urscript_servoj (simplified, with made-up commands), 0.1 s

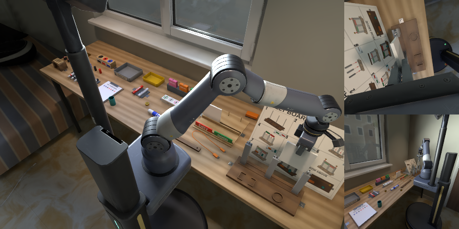R joints 57 44 62 0 74 -147, 357 -459 1050, 0 0 -100, -100 1 0, 5. Torso joints 554. Base. Camera -342 -417 1792, 54 45 -71, 61 -79 -4
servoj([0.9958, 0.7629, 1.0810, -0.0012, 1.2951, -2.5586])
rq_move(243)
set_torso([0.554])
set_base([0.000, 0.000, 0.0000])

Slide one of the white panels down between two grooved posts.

servoj([0.9958, 0.7710, 1.0848, -0.0012, 1.2829, -2.5585])
rq_move(254)
set_base([0.000, 0.000, 0.0002])
